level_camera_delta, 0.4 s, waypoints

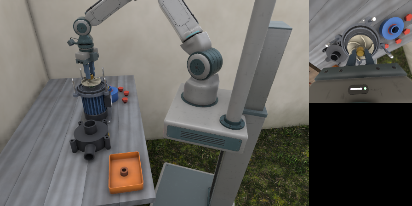R -302 400 901, 0 100 0, 34 1 94, 25. Base. Camera 1401, 1 52 85, 100 -2 0

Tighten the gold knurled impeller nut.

R499502500500610500490 B500500500
